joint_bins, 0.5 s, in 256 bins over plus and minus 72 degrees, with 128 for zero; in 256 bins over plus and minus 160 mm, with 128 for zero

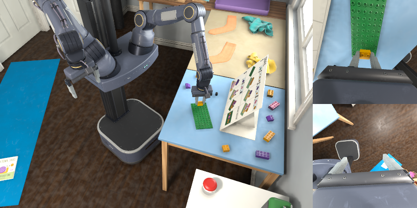R joints 9 -10 -11 102 -21 81 -18, 300 -401 1182, 0 0 -100, 0 -100 0, 110. L joints -1 66 4 79 -37 42 -12, 549 131 816, 0 0 -100, -69 -72 0, 31. Torso joints 589. Base. Camera 1013 -716 1886, -46 47 -75, 74 67 -3

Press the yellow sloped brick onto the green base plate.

128 128 128 128 128 128 128 255 129 130 127 127 127 126 127 0 128 128 128 128
